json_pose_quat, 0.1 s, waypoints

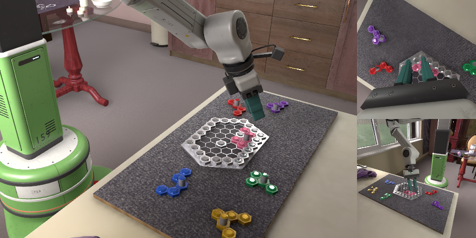R 817 31 84, 30 25 -92, 65 -76 0, 26. Base. Camera 1069 -722 524, -46 72 -52, 84 54 0
{"arm": {"position": [0.817, 0.031, 0.084], "rotation": [0.069, -0.919, -0.339, -0.188], "gripper": 0.026}, "base": [0.000, 0.000, 0.000]}

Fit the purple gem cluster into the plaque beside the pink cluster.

{"arm": {"position": [0.820, 0.125, 0.080], "rotation": [0.064, -0.928, -0.315, -0.189]}}
